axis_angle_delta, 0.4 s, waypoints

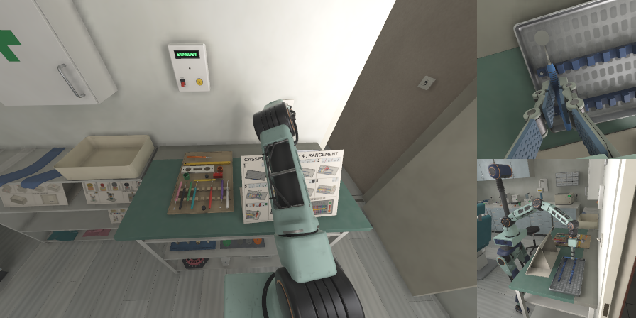R 666 -97 59, 0 0 -100, 0 -100 0, 10. Base. Camera 3 132 682, 72 -3 -69, -4 -100 0

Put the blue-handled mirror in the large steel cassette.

position: 0.0 0.0 -0.7; rotation: -0.30 -0.95 -0.06 0.1; gripper: 0.6
base: 0.0 0.0 0.0
